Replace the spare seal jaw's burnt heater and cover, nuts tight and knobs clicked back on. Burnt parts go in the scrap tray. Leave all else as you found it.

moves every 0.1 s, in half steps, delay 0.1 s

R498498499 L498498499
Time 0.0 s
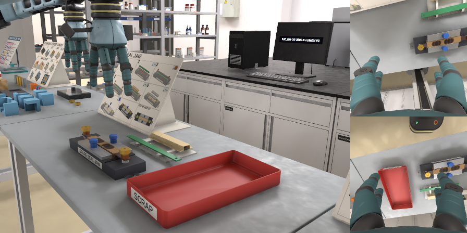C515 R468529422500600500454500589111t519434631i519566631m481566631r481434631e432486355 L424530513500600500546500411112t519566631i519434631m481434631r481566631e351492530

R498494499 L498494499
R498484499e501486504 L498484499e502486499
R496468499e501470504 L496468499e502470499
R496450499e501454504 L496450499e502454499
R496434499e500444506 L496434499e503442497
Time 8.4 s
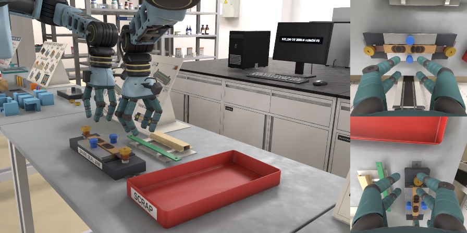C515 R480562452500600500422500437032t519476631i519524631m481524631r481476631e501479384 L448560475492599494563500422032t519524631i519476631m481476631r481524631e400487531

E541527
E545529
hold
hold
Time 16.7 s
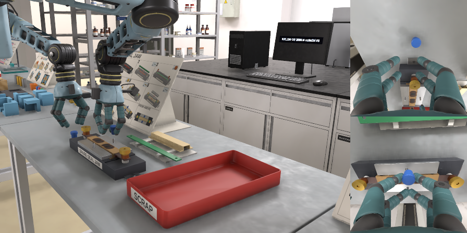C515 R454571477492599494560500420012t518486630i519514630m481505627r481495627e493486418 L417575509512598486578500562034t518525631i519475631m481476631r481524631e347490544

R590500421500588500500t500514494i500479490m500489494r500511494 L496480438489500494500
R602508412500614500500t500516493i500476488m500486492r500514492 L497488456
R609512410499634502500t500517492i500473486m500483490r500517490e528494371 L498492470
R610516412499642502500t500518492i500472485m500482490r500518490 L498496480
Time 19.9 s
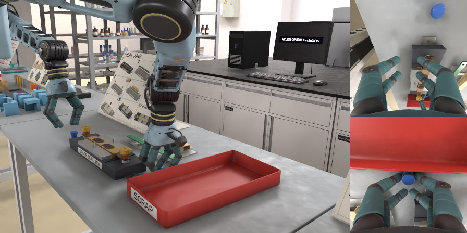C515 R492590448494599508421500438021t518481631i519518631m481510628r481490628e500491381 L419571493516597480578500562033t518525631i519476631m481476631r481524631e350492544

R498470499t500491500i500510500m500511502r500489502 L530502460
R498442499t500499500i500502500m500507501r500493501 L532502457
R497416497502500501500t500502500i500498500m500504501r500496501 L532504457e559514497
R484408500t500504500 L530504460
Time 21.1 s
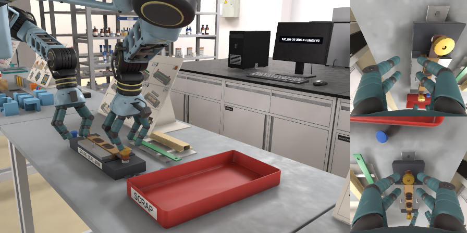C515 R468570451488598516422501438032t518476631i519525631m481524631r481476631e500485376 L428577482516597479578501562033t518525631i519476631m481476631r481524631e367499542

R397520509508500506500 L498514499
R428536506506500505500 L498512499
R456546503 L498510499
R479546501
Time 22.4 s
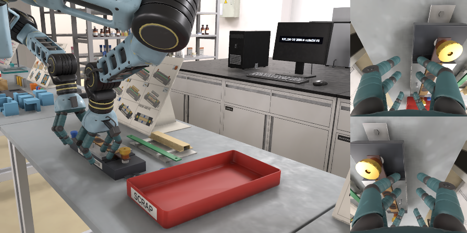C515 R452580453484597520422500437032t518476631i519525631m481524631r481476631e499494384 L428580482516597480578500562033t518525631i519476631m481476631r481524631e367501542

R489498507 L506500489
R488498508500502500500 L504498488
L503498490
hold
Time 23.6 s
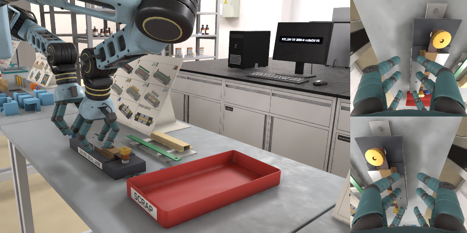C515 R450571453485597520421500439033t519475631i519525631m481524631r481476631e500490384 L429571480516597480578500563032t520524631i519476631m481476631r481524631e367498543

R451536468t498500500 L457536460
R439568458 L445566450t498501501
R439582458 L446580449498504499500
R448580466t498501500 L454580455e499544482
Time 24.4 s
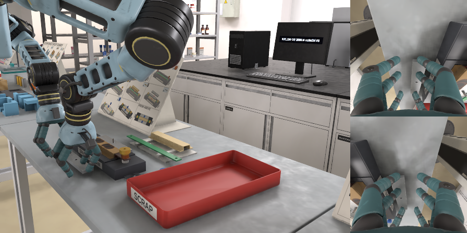C515 R439587445485597520421500439032t519476631i519525631m481524631r481476631e496502384 L418587472515597480578500563032t519524631i519476631m481476631r481524631e366507539

R493510502
hold
Rt497500499 Lt498500499
hold
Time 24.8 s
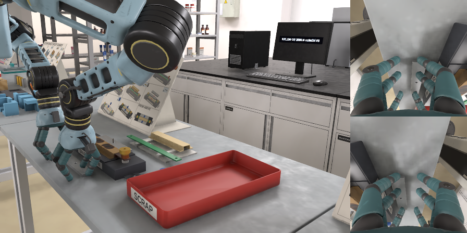C515 R439588445485597520421500439032t519476631i519525631m481524631r481476631e496503384 L418589472515597480578500563032t518524631i519476631m481476631r481524631e366507539

hold
Rt498499500
L501498493
R498498499t498499501 L496498499t498501501
R502496494t498499501e505488494 L492496504
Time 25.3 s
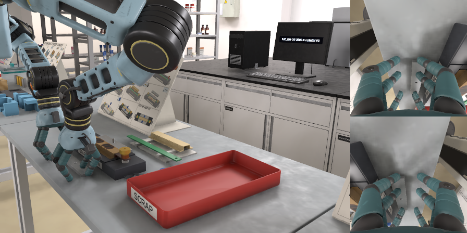C515 R439589444485597520421500439032t518476630i519525631m481524631r481476631e496503384 L418589472515597480578500563032t518524630i519476631m481476631r481524631e366507539

R503486493 L492486504
R502470494 L495470503t499500500
R504448498 L501448506
R512432507t502500500 L510432510t502499500
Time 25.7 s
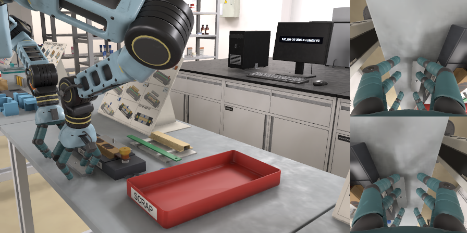C515 R440586444484597521421500438033t516475631i519525631m481524631r481476631e497501383 L417586472516597480578500562033t517525631i519476631m481476631r481524631e364506539

R532432524 L533434526
R556444545t502501500e515450507 L554444544e516458515
R581462565e515452517 L579460564e528460513
R600474581500498500500e511456527 L598472579500498500500e534464509
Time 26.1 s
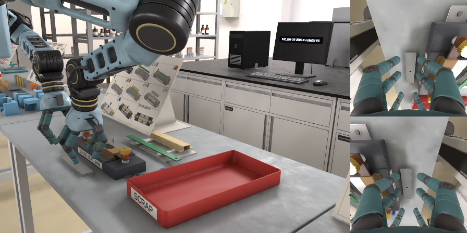C515 R447576449484597521421500438032t518476631i519525631m481524631r481476631e499493383 L424576478516597480579500562032t518524631i519476631m481476631r481524631e365500542

R609480588e508464532 L610480586e540472504
R610482589e507472536 L612484588e544478500
R604488584 L605488583
R593494575 L593496573
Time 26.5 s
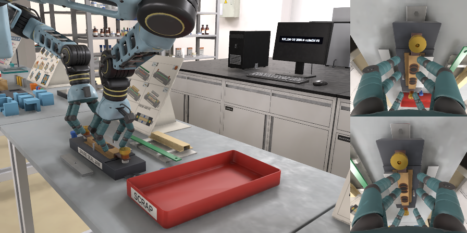C515 R461574461484597520422500437032t518476631i519525631m481524631r481476631e500489386 L438574490515597479578501562032t519524631i519476631m481476631r481524631e370496543

R570512557 L568512555
R545526536 L545526536
R523534516 L523534519
R508532506 L509532508
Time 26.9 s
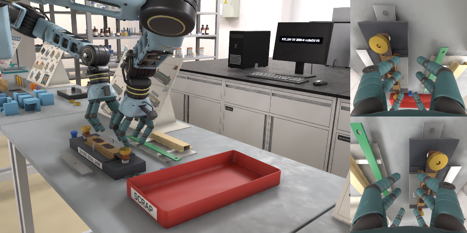C515 R472576470483597520422500437032t518476631i519525631m481524631r481476631e500489392 L449576498515597479578501562032t519524631i519476631m481476631r481524631e376496542

R503526500 L502524501
R500518500 L497516500
hold
L498504499
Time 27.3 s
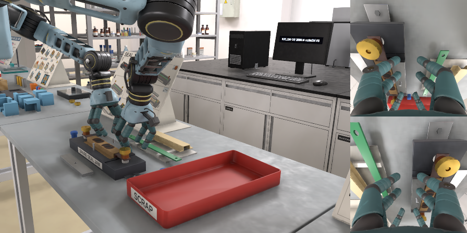C515 R473580470484597520422500437032t518476631i519525631m481524631r481476631e499491393 L450580499516597480578500563032t519524631i519476631m481476631r481524631e377498541

L498502499
hold
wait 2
R494500501 L501498496
R492500504 L503498493
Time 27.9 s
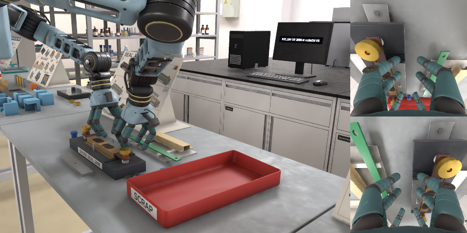C515 R473580470484597520422500437032t518476631i519525631m481524631r481476631e499492393 L450580499516597480578500563032t519524631i519476631m481476631r481524631e377499540

R489498507 L506498489
R491498508 L506500489
L505500491
L503498493
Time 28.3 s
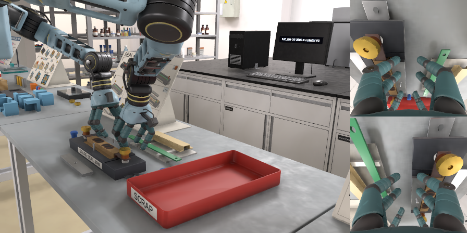C515 R472580471484597520422500437032t518476631i519525631m481524631r481476631e499492394 L451580498516597480578500562032t519524631i519476631m481476631r481524631e378499540

R493492505 L503492493
R493484505i500500501 L502484494
R493470505502502501500 L502470494
R493456505 L502456494
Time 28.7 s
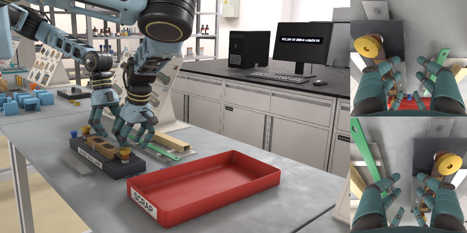C515 R472580471485597519422500437032t518476631i519524631m481524631r481476631e499492394 L451580498515597480578500562032t519524631i519476631m481476631r481524631e378499540

R493440505 L502442494
R491432511e507466495 L500434500
R483444530 L491446518
R472466554 L480466543
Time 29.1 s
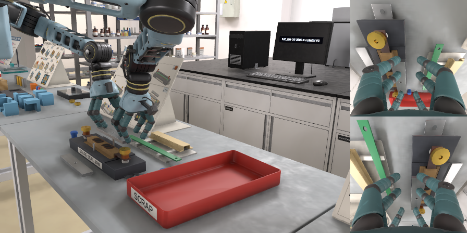C515 R472571471485597519422500437032t518476631i519524631m481524631r481476631e500488393 L451572499515597481578500562032t519524631i519476631m481476631r481524631e377496541

R458496584 L466496573
R446516611 L455516600
R438530627 L447530617i500499501e430488513
R433536636 L443538624
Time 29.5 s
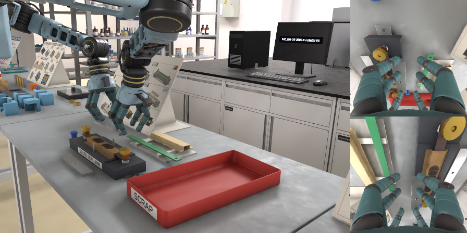C515 R466572485484597519422499437031t518476631i519524631m481524631r481476631e497490407 L445571512515597480579500562032t519524631i519476631m481476631r481524631e367493544

R432538638 L441540627
R432538638i500501500 L441542627
R432540635 L442542626
R436542631 L444544620
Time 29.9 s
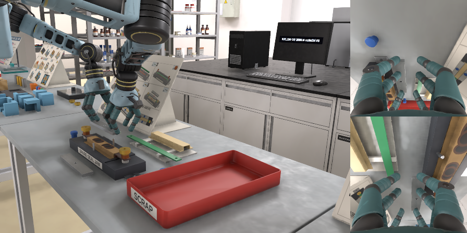C515 R459577503484597518422499437031t518476631i519524631m481524631r481476631e488495422 L437577530515597480579501562033t519524631i519475632m481476631r481524631e359492545

R443542611 L455546600
R455544584 L465546575
R468538552 L480542543
R480532528 L492534519i500500499
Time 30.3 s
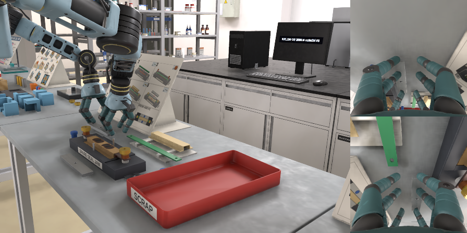C515 R451585520484597518422499437032t518476631i519524631m481524631r481476631e468503439 L429585547515597480579501562033t519524631i519475632m481476631r481524631e355494544

R488522511 L500526503
R492516507i500501500 L503518497
L503510493
hold
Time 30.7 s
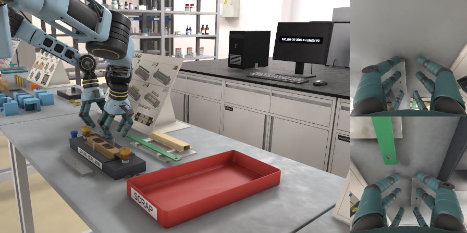C515 R450589521484597519422500437032t518476631i519524631m481524631r481476631e464505440 L428589548515597480579500562032t519524631i519476630m481476631r481524631e356496544

hold
Li500500501
Ri500501501
Rt500499500
R494498501t500498500i500502501m500501500r500499500 L503498493t500503499i500497501m500497500r500503500
R499498494 L500498497
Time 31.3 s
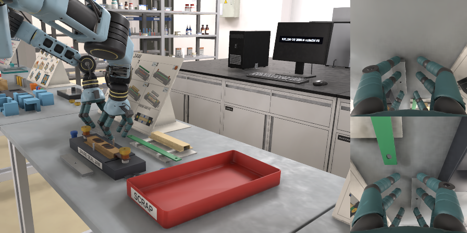C515 R450589521485597519422500437032t519476631i519524631m481524631r481476631e464505440 L428589548515597480579500562032t519524631i519476631m481476631r481524631e356496544

R503496490t500499500i500503501 L495498503t500503500i500496501
R503484490 L495490503t500501500
R504470488 L493480502i500497500
R502454478i500501500 L495462496500500500500i500499500
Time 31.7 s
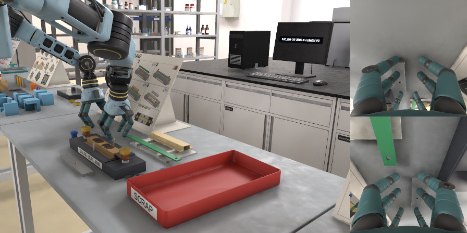C515 R451587521484597520422500438036t519474631i519526632m481525631r481475631e467504439 L428588549516597480578500562038t519527631i519473632m481473631r481527631e355495544

R500446462497500497500i500499499 L496450489503500503500i500500499
R501448429492500494500 L496446466506500505500i500501499
R501456398488500490500 L496448445509500508500
R498464372482500488500e574448449 L492452421514500511500i500501500
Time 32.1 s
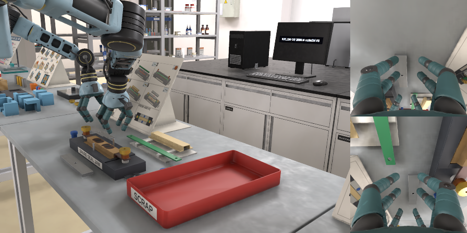C515 R451581515486597519422501438035t519474631i519525631m481525631r481475631e474500436 L427582547515597482578500563038t519527631i519473631m481473631r481527631e353493544

R497470361479500485500 L490456404519500515500
R496474355477498484500 L488458397522500518500
R498476357475498483500 L489460396523500519500e529486505
R500482366479498485500 L490464404520500516500
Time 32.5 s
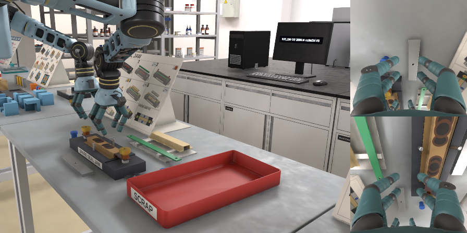C515 R450576492495600508422501438034t519474631i519525631m481525631r481475631e487490426 L426574532506600492578500563037t519527631i519474631m481473631r481527631e352489545

R499492383483500489500 L491468416516500513500
R500514415 L491474431510500510500
R498532445493500497500 L493480448
R498540470 L495486462
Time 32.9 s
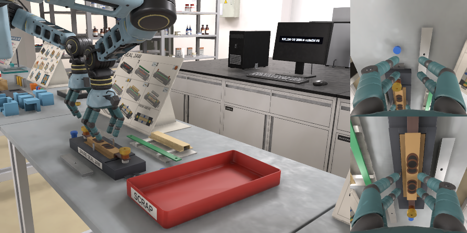C515 R450575478500600502422501437034t519474631i519525631m481525631r481475631e491488421 L424570522501600499578499563037t519527631i519474631m481473631r481527631e356488546

R499538486 L496490473
R501528493 L497492482
R500518497 L499494486
R500510497
